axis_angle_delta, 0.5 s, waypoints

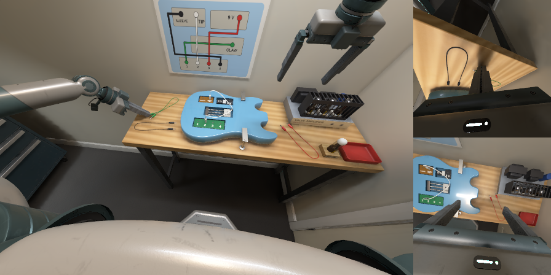R 576 -244 283, 21 0 -98, 0 -100 0, 128. L 602 381 19, 33 -46 -82, 81 58 0, 2. Base. Camera 126 10 535, 58 7 -81, 12 -99 0

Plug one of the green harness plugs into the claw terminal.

right position: 0.0 0.0 0.0; rotation: 1.00 -0.01 -0.02 0.1
left position: 4.1 0.5 2.8; rotation: 0.03 0.03 -1.00 24.3; gripper: 0.0
base: 0.0 0.0 0.0
